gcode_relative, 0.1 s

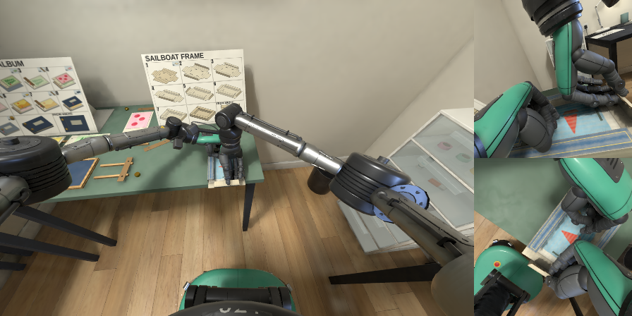R 434 37 30, -72 -7 -69, 69 9 -72, 0, tips 14 39 123, 17 50 124, 4 51 125, -13 50 122, -28 50 110. L 546 48 13, -23 -44 -87, -31 88 -36, 0, tips 21 -44 80, 17 -49 125, 6 -44 74, -10 -40 66, -22 -39 60. Base. Head 1 41. Camera 153 1 492, 64 1 -77, 1 -100 0

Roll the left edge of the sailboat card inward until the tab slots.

T1 G91 G1 X1.6 Y0.4 Z2.0 A0.2 B-1.1 C0.1 S0.5
T1 M100 (thumb) -0.5 -10.5 4.0
T1 M100 (index) -1.4 5.6 2.6
T1 M100 (middle) -0.1 3.1 1.5
T1 M100 (ring) -0.9 2.7 0.6
T2 M100 (index) -0.5 -1.8 0.6
